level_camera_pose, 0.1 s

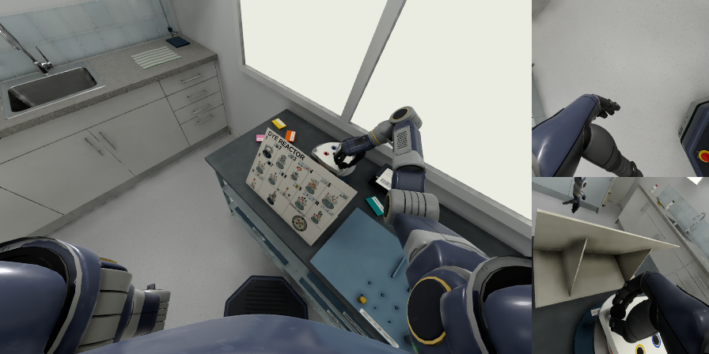R 315 572 454, -2 100 -1, -100 -2 5, 18, tips 15 30 124, 24 62 126, 6 63 125, -10 42 56, -22 42 51. L -467 976 -58, 43 81 -40, 71 -57 -41, 96, tips 15 12 123, 21 -106 124, 4 -106 125, -13 -107 122, -28 -104 102. Base. Camera 1571, 0 82 57, 100 0 0
R579643363498600499400498505018t500500500i500500500m500500500r500500500l500500500 L383744235543581460571443459096t500500500i500500500m500500500r500500500l500500500 B500500500

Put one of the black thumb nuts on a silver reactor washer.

R578643363498600499400498505003t502517495i498490497m501493498l501500500
